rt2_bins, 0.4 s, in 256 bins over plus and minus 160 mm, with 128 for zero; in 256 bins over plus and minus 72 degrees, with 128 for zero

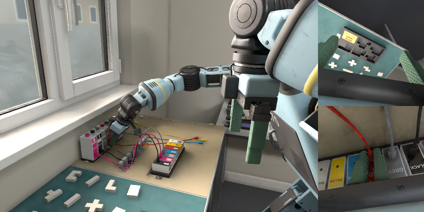R 727 -197 39, 43 -13 -89, 28 96 -1, 11. L 330 350 341, 1 0 -100, 0 100 0, 110. Base. Camera 453 742 526, 7 -95 -31, -100 -8 1

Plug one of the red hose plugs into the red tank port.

0 135 127 128 128 128 128 255 128 128 128 128 128 128 0 128 128 128
